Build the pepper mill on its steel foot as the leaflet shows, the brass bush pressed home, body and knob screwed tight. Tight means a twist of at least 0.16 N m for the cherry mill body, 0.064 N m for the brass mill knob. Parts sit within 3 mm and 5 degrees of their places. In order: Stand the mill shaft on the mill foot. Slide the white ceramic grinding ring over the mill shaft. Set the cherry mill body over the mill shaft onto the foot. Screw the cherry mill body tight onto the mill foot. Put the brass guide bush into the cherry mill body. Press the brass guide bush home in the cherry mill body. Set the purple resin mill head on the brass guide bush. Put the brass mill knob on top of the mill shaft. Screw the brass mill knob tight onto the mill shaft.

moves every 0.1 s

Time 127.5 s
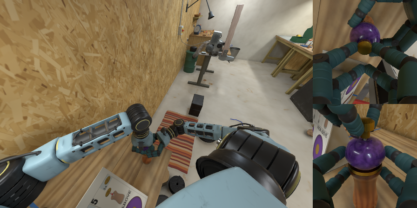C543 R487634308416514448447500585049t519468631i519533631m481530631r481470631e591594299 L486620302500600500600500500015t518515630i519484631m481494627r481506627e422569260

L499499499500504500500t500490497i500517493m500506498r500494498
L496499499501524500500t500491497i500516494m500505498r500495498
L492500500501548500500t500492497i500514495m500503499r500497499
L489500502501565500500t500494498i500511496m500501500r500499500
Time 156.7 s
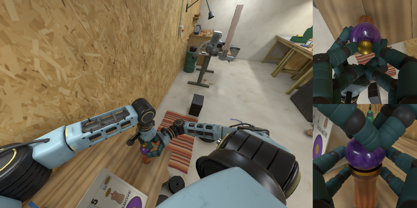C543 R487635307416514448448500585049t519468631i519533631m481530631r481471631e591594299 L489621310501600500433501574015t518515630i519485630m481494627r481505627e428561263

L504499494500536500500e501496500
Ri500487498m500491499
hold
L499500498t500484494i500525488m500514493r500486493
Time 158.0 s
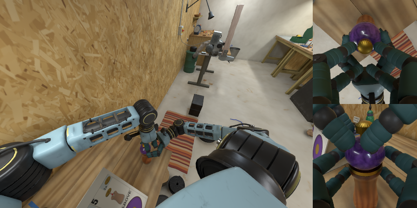C543 R487635307416514448447500585049t519468631i519533630m481530631r481471631e591594299 L490621309501600499459501591024t519520631i519480631m481490628r481510628e428561263

Ri500487498m500490498r500510498 Lt500501500i500499500m500491502r500509502
Rt500509499i500486498r500511498 Li500499500m500491503r500509503
Lm500493502r500507502
Lt500501500i500499500
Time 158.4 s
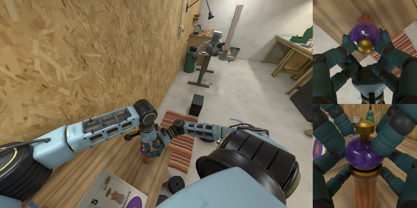C543 R487635307416514448447500585049t519468631i519533630m481530631r481471631e591594298 L490621309501600499459501591025t519521631i519479631m481480631r481520631e428561263

Rt500508499r500510498 Lm500497501r500503501
Ri500487498m500491498
Rt500507499i500488498r500509498
Rm500492499
Rr500508498
hold
L498499498
Lt500496500i500505500m500505500r500495500
hold
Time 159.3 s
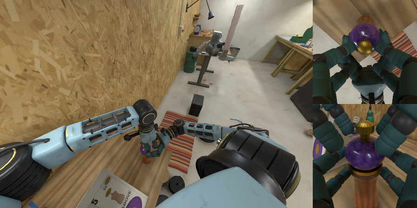C543 R487635307416514448447500585049t519468631i519533630m481530631r481471630e591594298 L490621309501600499459501591023t519520631i519480631m481480631r481519631e428561263

Lm500505500r500495500
L500500499t500496500i500504500m500504500r500496500
Lt500500501i500501500m500501500r500499500
Lt500489496i500519492m500518492r500482492
Lt500479489i500534480m500532481r500468481
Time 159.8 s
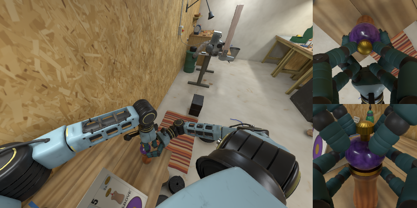C543 R487635308416514448447500585049t519468631i519533630m481530631r481471630e591594299 L490621309501600499459501591017t519517631i519483631m481487630r481513630e428561263

Lt500476487i500537477m500534478r500466478
L500499498501506500500t500480490i500532481m500521486r500479486
L501499496501516500500t499481491i500531483m500520488r500480488
L501499494501525500500t499482492i500530484m500519489r500481489
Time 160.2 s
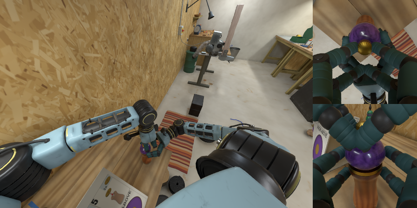C543 R487635307416514448447500585049t519468631i519533630m481530631r481471630e591594298 L490621308501600500465500594014t519515630i519485631m481495627r481505627e428561263

L501499494500530500500m500518489
L500499494500526500500t500483493i500529485m500518490r500482490
L500499496500516500500i500528486m500517491
Lt499484493m500516491r500483491
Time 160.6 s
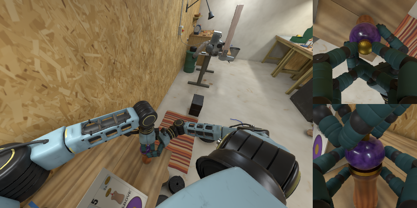C543 R487635308415514448448500585049t519468631i519533630m481530631r481471630e591594298 L490621307501600500494500600014t520515630i519485631m481495627r481505627e427561263

Li500527487m500516491r500484491
Lt499485494i500526488m500515492r500485492
Li500525488r500486492
Rt500506499i500492499m500494499r500506499 Lt499489496i500519492m500511495r500489495
Rt500502500i500497500m500498500r500502500 Lt500496499i500507498m500504498r500496498
Rt500499500i500501500m500501500r500499500 Lt500501500i500499500m500499500r500501500
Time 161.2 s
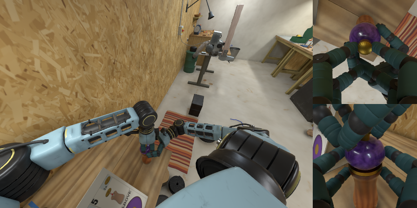C543 R487635308415514448448500585049t519468631i519533630m481530631r481470630e591594298 L490621307501600499495501600015t519516630i519484631m481494628r481506628e427561263

Rt500497500i500503500m500503500r500497500 Lt500503500i500497500m500497500r500503500
Rt500495500i500505500m500505500r500495500 Lt500505500i500495500m500495500r500505500
Rt500490500i500510500m500512500r500488500 Lt499508500i500493499m500488501r500512501
Rt500492499i500508500m500510500r500490500 Lt499506501m500487503r500513503
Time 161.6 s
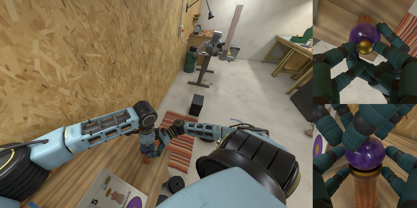C543 R487635307416514448447500585059t519462632i519538631m481535631r481465631e591594298 L490621307501600500495500600025t519521630i519479631m481489628r481511628e427561263

Rt500495499i500504500m500507500 Lt499502501i500497500m500489503r500512503
Rt500499500 Lm500493502
Lt500499500m500496501
Lr500502500
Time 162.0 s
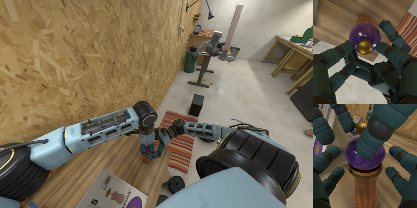C543 R487635307416514448447500585069t519458631i519542630m481542631r481458631e591594298 L490621307501600500496500600031t519523631i519476631m481477631r481523631e427561263

hold
Lm500499500r500501500
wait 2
Ri500500501
L500498498
L500491498
R501499499 L499482498
R507497503 L498473498
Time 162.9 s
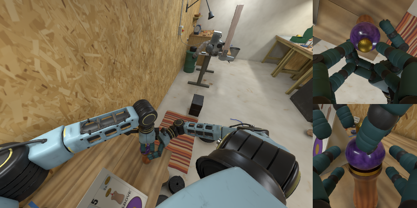C543 R487635307416514448447500585069t519458631i519543631m481542631r481458631e591594298 L490618307501600500496500600031t519523631i519476631m481477631r481523631e427560263

R514495507 L495468495
R522493512 L487466489
R527492515e509492496 L478467482e476483491
R532493520e508498491 L474470479
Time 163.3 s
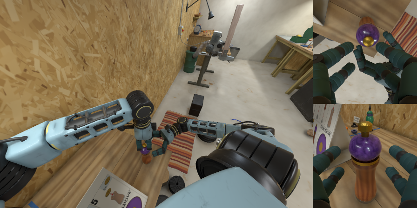C543 R495633312416514448448500585069t519458631i519543631m481542631r481458631e594590297 L485606303501600500496500600031t519523631i519476631m481477631r481523631e419553260

R536495522e506501490 L475475480
R539498525e504503490 L483484487
R540499526e502503494 L492492493
R538500524
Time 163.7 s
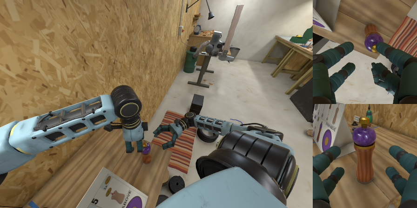C543 R507632320416514448448500585069t519458631i519543631m481542631r481458631e596590295 L480601300501600500496500600031t519523631i519476631m481477631r481523631e416552258

R533500521
R521499513
hold
hold
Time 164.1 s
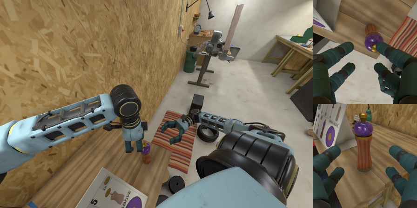C543 R515632326416514448448500585069t519458631i519543631m481542631r481458631e596589295 L480600300501600500496500600031t519523631i519476631m481477631r481523631e415551258

hold
hold
hold
hold
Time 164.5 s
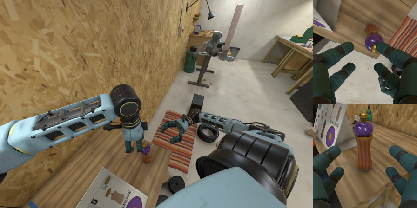C543 R515632326416514448447500585069t519458631i519543631m481542631r481458631e596589296 L480600300501600500496500600031t519523631i519476631m481477631r481523631e416551258

hold
hold
hold
hold
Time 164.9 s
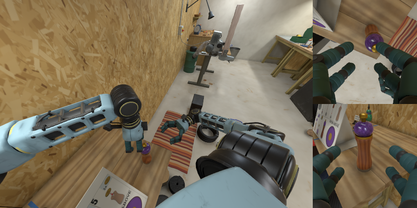C543 R515632326416514448447500585069t519458631i519543631m481542631r481458631e596589296 L480600300501600500496500600031t519523631i519476631m481477631r481523631e416551258

done
